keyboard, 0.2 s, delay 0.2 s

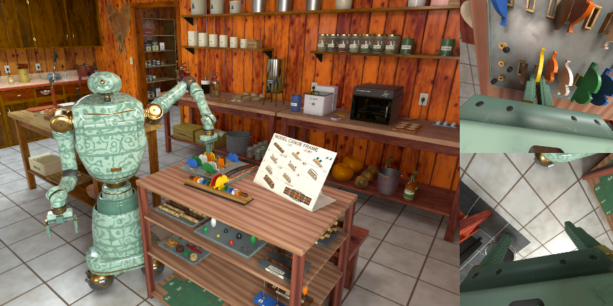R -831 951 1460, 0 100 0, 92 0 39, 110. L -123 697 1947, 0 100 0, -63 0 -78, 6. Base. Camera 1569, 0 34 94, 100 0 0

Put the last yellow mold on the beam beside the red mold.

L> d1 r34 s7 x6
